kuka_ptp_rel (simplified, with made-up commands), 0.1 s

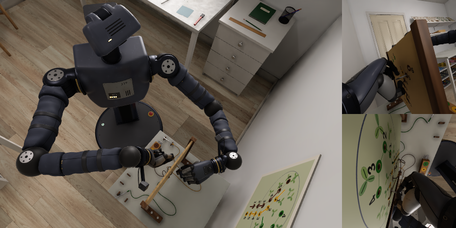R joints 96 19 -88 99 -74 54 -13, 465 155 955, -3 97 -23, -2 -23 -97, 0, tips 18 37 106, 19 51 108, 6 44 65, -10 42 58, -22 41 53. L joints 45 41 -25 83 132 -78 -45, 520 161 948, -23 -76 -61, -29 65 -70, 8, tips 18 -31 106, 18 -64 108, 7 -44 74, -10 -40 66, -21 -39 60. Torso joints 549. Base. Camera 645 14 1791, -40 20 -89, 28 96 9

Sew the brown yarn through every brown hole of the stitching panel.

R: GRIP(0.2)
L: GRIP(0.4)
L: SET_thumb({thumb_x 0.0, thumb_y -1.0, thumb_z 0.0})
